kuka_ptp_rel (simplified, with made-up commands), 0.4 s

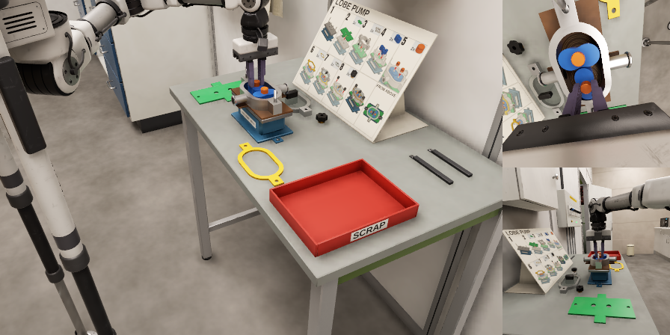R joints -33 99 86 102 80 92 40, 714 -157 123, 0 0 -100, -94 34 0, 19. Torso joints 607. Camera -76 -941 633, 56 58 -58, 70 -71 -3

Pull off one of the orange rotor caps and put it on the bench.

PTP_REL {A1 0.10, A2 1.38, A3 -1.55, A4 -0.76, A5 -1.66, A6 1.34, A7 0.31}
GRIP(0.1)
